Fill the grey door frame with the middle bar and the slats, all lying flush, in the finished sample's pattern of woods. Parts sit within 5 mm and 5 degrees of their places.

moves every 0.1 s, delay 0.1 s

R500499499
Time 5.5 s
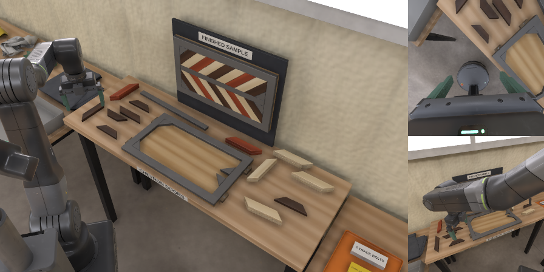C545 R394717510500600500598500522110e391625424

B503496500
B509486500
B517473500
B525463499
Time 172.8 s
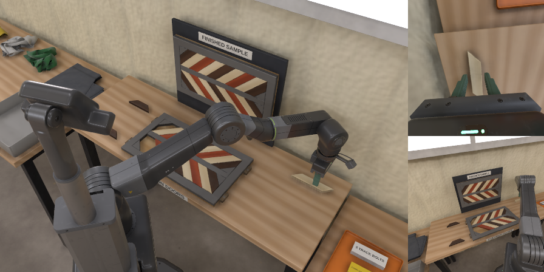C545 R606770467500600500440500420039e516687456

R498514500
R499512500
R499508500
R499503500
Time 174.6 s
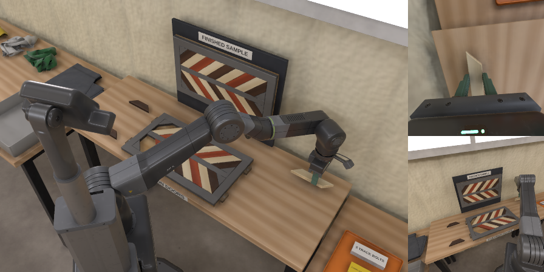C545 R603769468500600500439500421030e515684456

R451485513500507500500
R448494515500507500500
R447499515500507501500
R447499515500508501500
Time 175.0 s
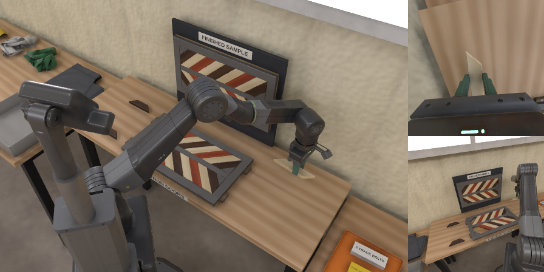C545 R584762474501600500432500427030e501664458

R446499515500508500500
R446499515500507500500
R447499514500507501500
R447499514500508501500
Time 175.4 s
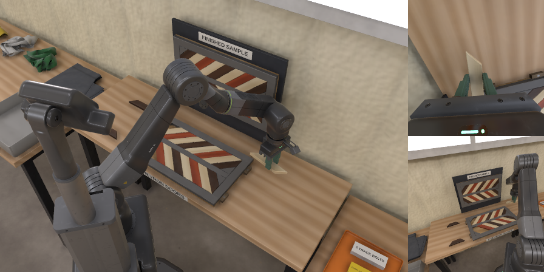C545 R558762481500600500423500436030e484648460

R447499515500508500500
R447499515500507500500
R447499514500507501500
R447499514500507501500
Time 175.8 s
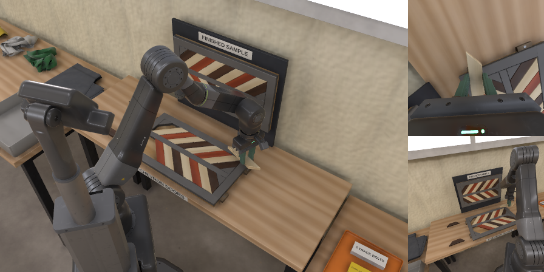C545 R538762486501600500417500444030e473642461

R447499515500507500500
R447499515500508500500
R447499514501508500500
R447499514501507501500
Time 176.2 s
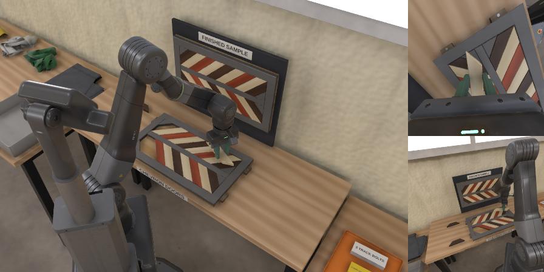C545 R512762493500600499410500455030e456634462

R447499514500507501500
R447500515500508500500
R447500514500508500500
R447499514500507501500
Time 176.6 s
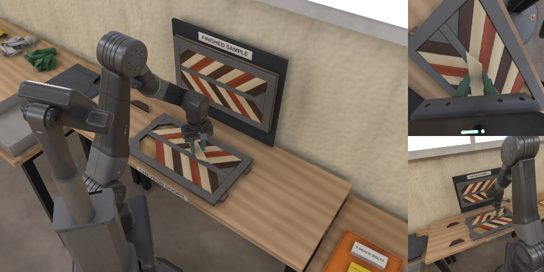C545 R492762498501600499407500465030e447631462

R447499514501507501500
R447500515501507501500
R449500514500507500500
R451502513500507500500
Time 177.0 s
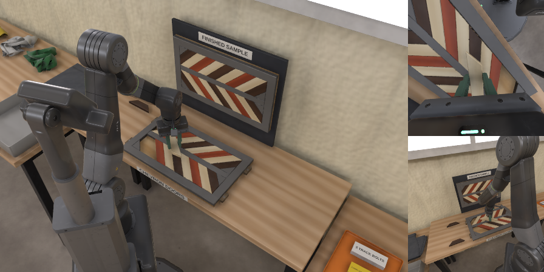C545 R466762505500600500403500476030e433628462

R458505512500506501500
R467508510501505501500
R479512506
R488513503500502501500
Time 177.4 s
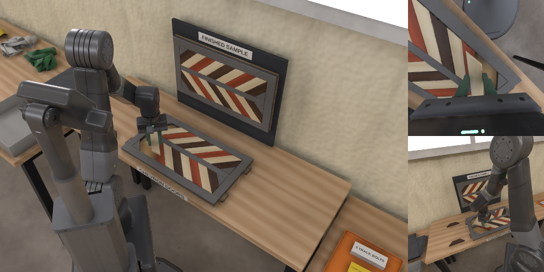C545 R451764509500600500401500484030e427629464

R495510501
R499506500
R500504499
hold
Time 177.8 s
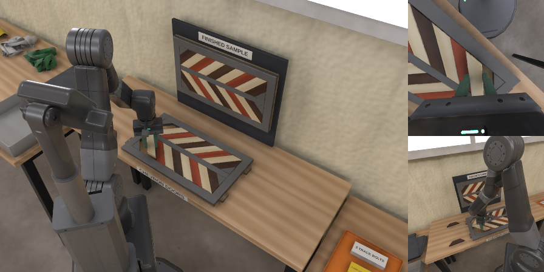C545 R448769510499600499401499486030e427631468

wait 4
R500500499
hold
hold
hold
R500501499
R500503499
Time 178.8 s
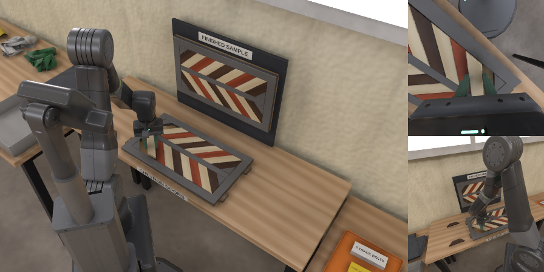C545 R448770510499600500401499486030e427631469

R500505499500499499500
R500505499
R500505499
R501504499
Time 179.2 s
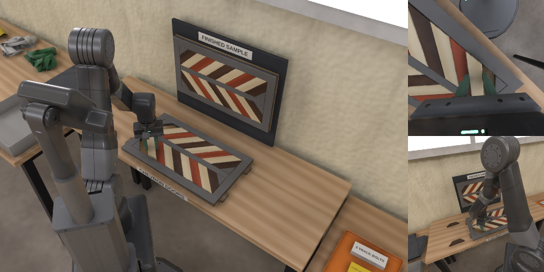C545 R448772510500600499401500485030e427632472

R501503498
R500502499
R500501499500500500510
R500500499500500500509
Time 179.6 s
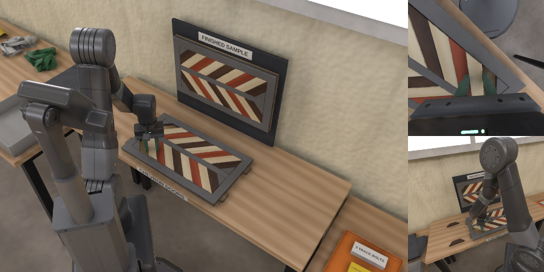C545 R448773510500600499401500485030e427633473

hold
hold
hold
hold
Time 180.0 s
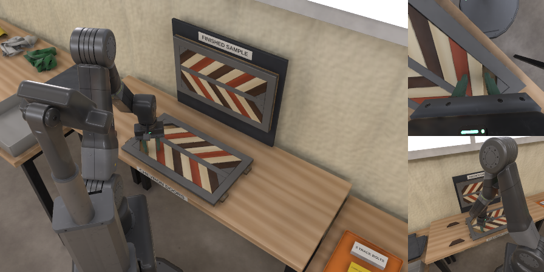C545 R449773510500600499401500485039e427633473

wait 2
R499495499
R498489500
R494480503501497500500
R488475507501494500500
R477478514500489500500
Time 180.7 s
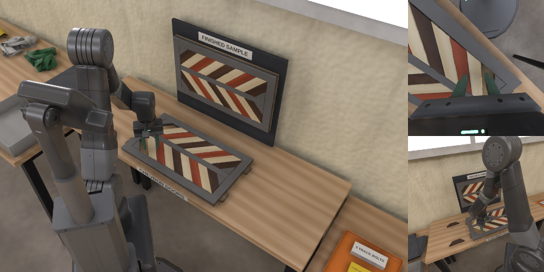C545 R447769510500600500401500483039e426630468

R467486521500484500500
R462494525500482500500
R461498525500482500500
R461499524500482501500
